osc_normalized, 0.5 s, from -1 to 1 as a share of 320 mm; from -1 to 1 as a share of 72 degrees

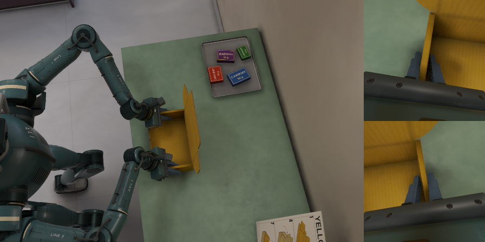R 583 -38 840, 64 -7 -77, 8 -98 15, 16. L 567 188 827, 62 16 -77, 5 -99 -16, 17. Base. Camera 603 -391 2215, 1 37 -93, 100 -7 -2

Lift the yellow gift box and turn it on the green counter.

[-0.002, 0.001, -0.056, 0.004, 0.001, 0.002, 0.82, 0.000, 0.000, 0.000, 0.000, 0.000, 0.000, 0.76, 0.000, 0.000, 0.000]
